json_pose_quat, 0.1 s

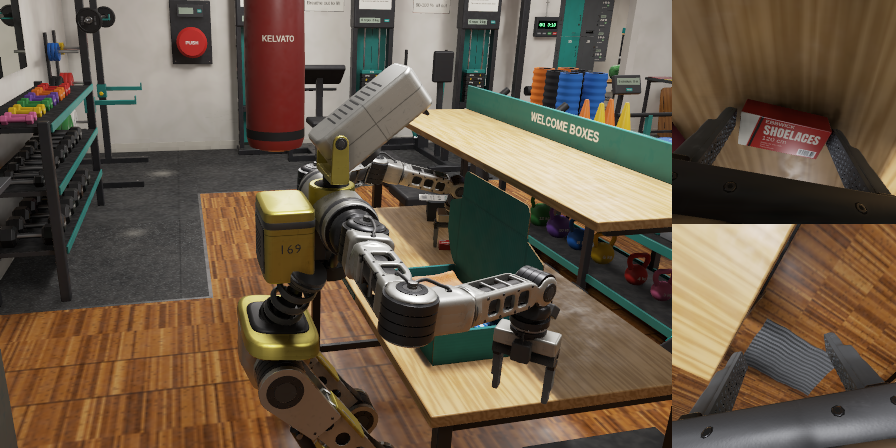R 305 -424 80, 0 0 -100, 70 -71 0, 80. L 559 458 16, 6 20 -98, -95 30 0, 94. Base. Camera -286 -1321 750, 23 91 -33, 97 -24 2
{"right": {"position": [0.305, -0.424, 0.080], "rotation": [0.000, 0.925, 0.381, -0.001], "gripper": 0.080}, "left": {"position": [0.559, 0.458, 0.016], "rotation": [0.083, -0.588, 0.802, 0.062], "gripper": 0.094}, "base": [0.000, 0.000, 0.000]}

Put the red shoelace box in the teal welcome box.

{"left": {"position": [0.559, 0.459, 0.016], "gripper": 0.091}}
